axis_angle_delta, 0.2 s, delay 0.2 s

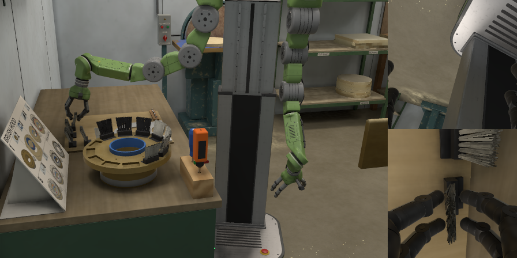R 113 -785 912, 9 -24 -97, 35 -90 26, 17, tips 19 -16 146, 18 16 147, -18 17 147, -18 -17 146. L 88 215 595, -53 0 -85, 36 -90 -23, 126, tips 18 74 147, 18 -74 147, -18 -74 147, -18 74 147. Base. Camera 1853 -97 1577, -93 -7 -37, -9 100 2

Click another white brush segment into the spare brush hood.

right gripper: 0.0; thumb: 0.0 0.9 0.0; index: 0.0 -1.0 0.0; middle: 0.0 -0.8 0.0; ring: 0.0 0.7 0.0
left position: 0.0 0.0 0.0
base: 0.0 0.0 0.0
